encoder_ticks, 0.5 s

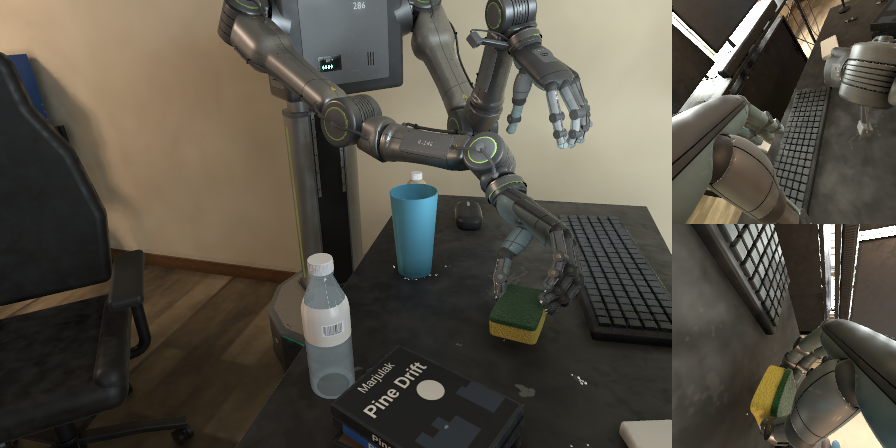R joints 60 -8 33 -36 -45 -9, 920 -82 58, 38 -61 -70, 85 53 0, 54, tips 18 18 149, 25 90 150, 5 89 149, -14 83 144, -33 86 130. L joints 46 -1 108 -5 -115 11, 695 139 232, 0 0 -100, -100 0 0, 114, tips 18 13 147, 25 -124 148, 5 -124 149, -15 -125 145, -33 -123 122. Torso joints 686. Camera 1369 -561 471, -85 34 -41, 40 91 -8
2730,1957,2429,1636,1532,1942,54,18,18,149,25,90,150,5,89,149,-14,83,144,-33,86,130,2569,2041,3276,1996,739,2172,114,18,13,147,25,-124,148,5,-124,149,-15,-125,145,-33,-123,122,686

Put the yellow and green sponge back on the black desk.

2752,1942,2319,1547,1573,2069,38,18,23,148,25,88,149,5,88,149,-14,84,144,-33,86,130,2569,2041,3276,1996,740,2172,114,18,13,147,25,-124,148,5,-124,149,-15,-125,145,-33,-123,122,686
